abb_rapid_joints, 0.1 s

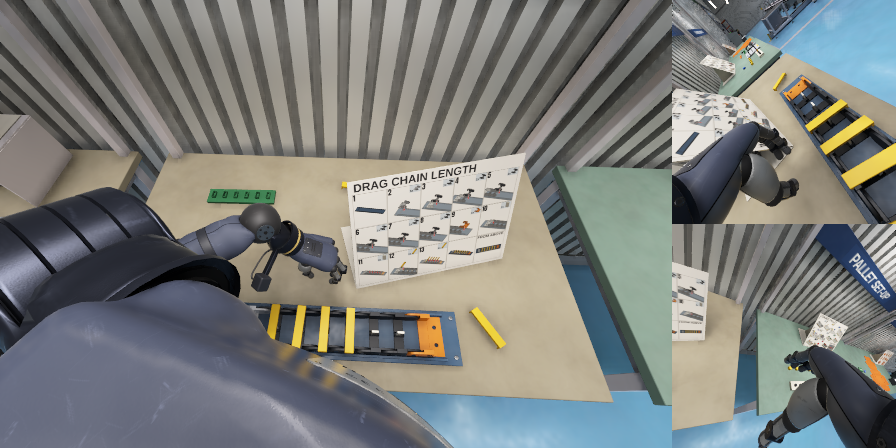R joints 79 98 -69 120 -98 64 -155, 441 -440 422, 0 0 -100, 100 0 0, 96, tips 15 -12 123, 21 106 124, 4 106 125, -13 107 122, -28 104 102. L joints -26 38 -7 127 54 -62 -41, 290 196 110, 0 0 -100, -46 89 0, 35, tips 14 -21 125, 24 -71 125, 6 -72 125, -10 -40 63, -22 -40 57. Torso joints 917. Base. Camera 107 37 752, 43 28 -86, 55 -84 0
T_ROB_R: MoveAbsJ [79.3,97.8,-68.7,119.6,-98.2,64.5,-155.1], vmax, fine, tool0;
T_ROB_R: g_MoveTo 96.0;
T_ROB_R: Set_thumb [15.0,-12.1,123.1];
T_ROB_R: Set_index [21.1,105.7,124.2];
T_ROB_R: Set_middle [4.0,106.3,125.3];
T_ROB_R: Set_ring [-12.5,106.7,121.6];
T_ROB_R: Set_little [-28.2,104.4,102.2];
T_ROB_L: MoveAbsJ [-25.8,38.4,-7.1,127.1,53.7,-62.2,-41.1], vmax, fine, tool0;
T_ROB_L: g_MoveTo 35.1;
T_ROB_L: Set_thumb [14.4,-21.4,124.6];
T_ROB_L: Set_index [24.1,-71.3,124.9];
T_ROB_L: Set_middle [6.5,-71.6,125.2];
T_ROB_L: Set_ring [-9.7,-40.4,63.1];
T_ROB_L: Set_little [-21.8,-40.1,57.3];
Set_torso [916.6];
Set_base [0.0,0.0,0.0];

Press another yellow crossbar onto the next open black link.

T_ROB_R: MoveAbsJ [79.2,97.8,-68.8,119.6,-98.3,64.3,-155.1], vmax, fine, tool0;
T_ROB_R: Set_thumb [14.9,-12.0,123.1];
T_ROB_L: MoveAbsJ [-24.8,44.0,-0.1,123.1,65.0,-63.0,-46.3], vmax, fine, tool0;
T_ROB_L: g_MoveTo 35.0;
T_ROB_L: Set_thumb [14.6,-20.6,124.6];
T_ROB_L: Set_index [24.0,-71.4,124.9];
T_ROB_L: Set_middle [6.5,-71.4,125.1];
T_ROB_L: Set_ring [-9.7,-40.4,65.1];
T_ROB_L: Set_little [-21.9,-40.2,57.5];
Set_torso [917.6];
Set_base [0.0,0.1,0.0];
